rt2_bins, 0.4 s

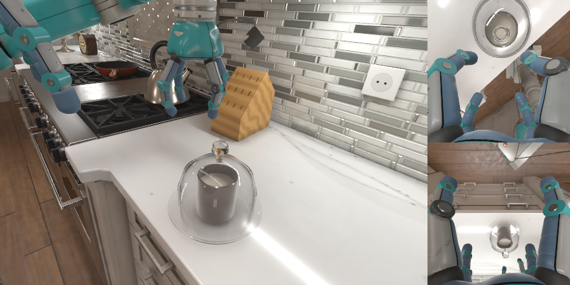R 352 38 1226, 0 0 -100, 0 100 0, 126, tips 0 -73 123, 72 0 123, 0 72 123, -72 0 123. L 488 269 1152, 2 3 -100, 68 -74 -1, 77, tips 0 46 123, 45 0 123, 0 -45 123, -45 0 123. Camera 545 -127 1287, -5 88 -46, 100 8 5

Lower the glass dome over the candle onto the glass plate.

0 128 128 128 128 128 128 0 128 128 128 128 128 128 128 128 128 128 128 128 113 128 138 128 128 128 0 128 146 129 147 128 128 128 109 128 109 128 128
